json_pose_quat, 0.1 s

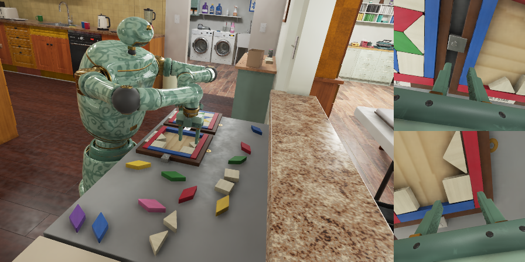R 540 -93 80, 0 0 -100, 98 18 0, 63. L 400 98 86, -1 -2 -100, 19 -98 1, 29. Base. Camera 962 -982 592, -36 83 -43, 90 43 8
{"right": {"position": [0.540, -0.093, 0.080], "rotation": [0.000, 0.639, 0.769, -0.001], "gripper": 0.063}, "left": {"position": [0.400, 0.098, 0.086], "rotation": [0.007, 0.996, 0.094, -0.005], "gripper": 0.029}, "base": [0.000, 0.000, 0.000]}

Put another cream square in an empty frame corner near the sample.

{"right": {"position": [0.541, -0.093, 0.085], "rotation": [-0.005, 0.639, 0.769, -0.006]}, "left": {"position": [0.401, 0.098, 0.086]}}
